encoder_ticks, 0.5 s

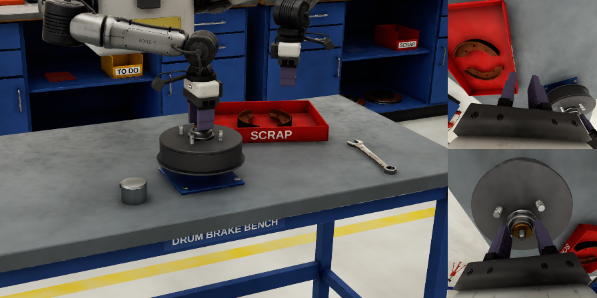R joints 93 15 -99 75 95 -83 -31, 600 -42 145, 0 0 -100, -100 0 0, 45. L joints 119 46 -126 110 104 -71 113, 492 248 188, 0 0 -100, 84 -54 0, 25. Torso joints 307. Base. Camera 2049 -641 682, -85 39 -36, 41 91 1
3105,2222,916,2903,3130,1108,1700,45,3397,2573,619,3304,3232,1245,3337,25,307,0,0,2048

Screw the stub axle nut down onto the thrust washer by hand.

3124,2257,934,2933,3139,1087,1695,30,3397,2573,619,3305,3232,1245,3337,25,307,0,0,2048
